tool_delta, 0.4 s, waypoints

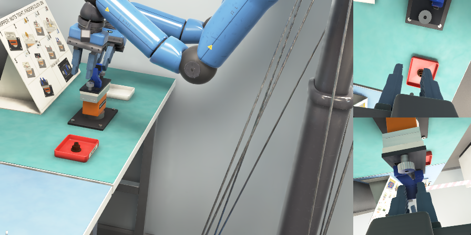R -171 517 1549, -15 62 -77, 98 1 -18, 17. L -201 487 1383, -12 99 5, 98 13 -17, 30. Base. Camera 1541, 5 39 92, 99 -12 0

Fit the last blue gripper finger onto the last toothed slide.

R500500500500500500514 L500500500 B500500500
